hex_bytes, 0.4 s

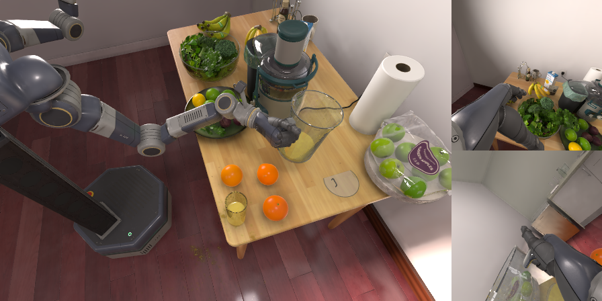R 197 537 407, 100 -4 4, 4 -1 -100, 0, tips 65 96 79, 22 43 62, 5 46 59, -12 43 56, -29 46 54. L -320 424 1012, 52 73 -45, -68 4 -73, 96, tips 15 12 123, 21 -106 124, 4 -106 125, -13 -107 122, -28 -104 102. Camera 824, -3 85 53, 100 4 0

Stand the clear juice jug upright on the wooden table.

5806E89A084D92F858FFF800800800800800800800800800800800800800800800800800800800800800000800800800800800800800800800800800800800800800
